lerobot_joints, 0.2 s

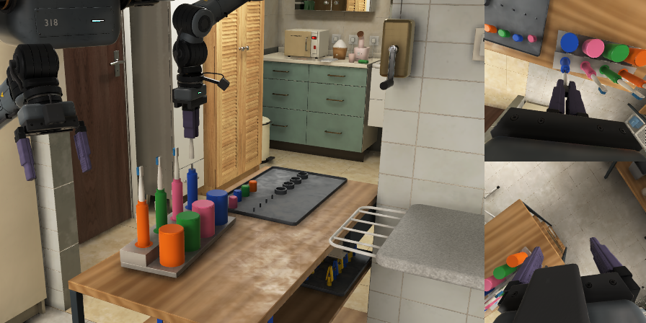R joints 7 10 -3 120 16 -101 -2, 507 -302 294, 44 -10 -89, -15 -99 3, 94. L joints 96 37 -114 127 -70 -8 20, 347 160 255, 0 0 -100, 39 -92 0, 10. Torso joints 758. Camera 1459 -793 619, -67 69 -29, 72 70 1
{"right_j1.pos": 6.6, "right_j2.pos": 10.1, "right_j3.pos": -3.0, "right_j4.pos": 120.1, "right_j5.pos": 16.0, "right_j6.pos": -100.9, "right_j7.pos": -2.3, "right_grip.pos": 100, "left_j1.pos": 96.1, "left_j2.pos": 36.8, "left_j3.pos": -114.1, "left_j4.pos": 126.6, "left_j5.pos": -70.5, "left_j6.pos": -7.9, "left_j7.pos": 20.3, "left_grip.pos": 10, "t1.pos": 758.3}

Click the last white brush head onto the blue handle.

{"right_j1.pos": 6.6, "right_j2.pos": 10.1, "right_j3.pos": -3.0, "right_j4.pos": 120.1, "right_j5.pos": 16.0, "right_j6.pos": -100.9, "right_j7.pos": -2.3, "right_grip.pos": 100, "left_j1.pos": 94.6, "left_j2.pos": 36.5, "left_j3.pos": -114.8, "left_j4.pos": 125.6, "left_j5.pos": -69.6, "left_j6.pos": -9.5, "left_j7.pos": 19.3, "left_grip.pos": 0, "t1.pos": 758.4}
